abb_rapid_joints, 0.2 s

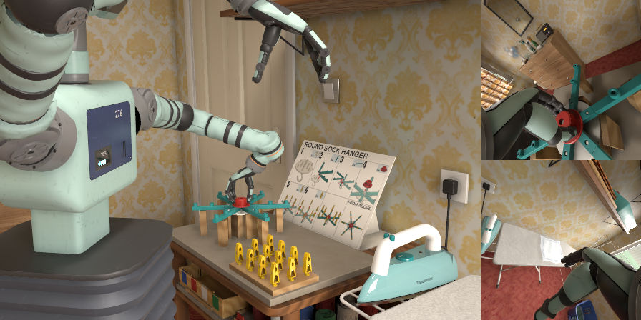R joints 121 69 -78 107 -119 103 -147, 453 -147 538, 0 0 -100, 100 0 0, 81, tips 13 -10 103, 18 89 104, 3 90 105. L joints -2 81 -13 93 135 -141 -126, 220 566 130, 0 -1 -100, 100 -9 0, 26, tips 16 -19 104, 18 -57 105, 3 -59 105. Torso joints 334. Base. Camera 534 -905 567, -20 96 -20, 98 20 -3
T_ROB_R: MoveAbsJ [120.9,69.0,-77.8,106.7,-118.9,102.7,-146.8], vmax, fine, tool0;
T_ROB_R: g_MoveTo 80.6;
T_ROB_R: Set_thumb [12.6,-10.3,103.3];
T_ROB_R: Set_index [17.8,89.0,104.3];
T_ROB_R: Set_middle [3.4,89.6,105.3];
T_ROB_L: MoveAbsJ [-2.4,81.1,-13.4,92.9,134.5,-141.3,-126.0], vmax, fine, tool0;
T_ROB_L: g_MoveTo 26.4;
T_ROB_L: Set_thumb [15.6,-19.0,104.3];
T_ROB_L: Set_index [17.8,-57.2,105.3];
T_ROB_L: Set_middle [2.7,-58.7,105.0];
Set_torso [334.0];
Set_base [0.0,0.0,0.0];

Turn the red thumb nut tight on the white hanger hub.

T_ROB_R: MoveAbsJ [120.9,68.8,-77.9,106.6,-119.0,102.7,-146.8], vmax, fine, tool0;
T_ROB_L: MoveAbsJ [-5.2,79.7,-10.3,98.1,127.4,-143.6,-133.2], vmax, fine, tool0;
T_ROB_L: g_MoveTo 11.6;
T_ROB_L: Set_thumb [9.9,-38.1,99.3];
T_ROB_L: Set_index [17.3,-43.5,101.4];
T_ROB_L: Set_middle [3.8,-50.4,102.3];
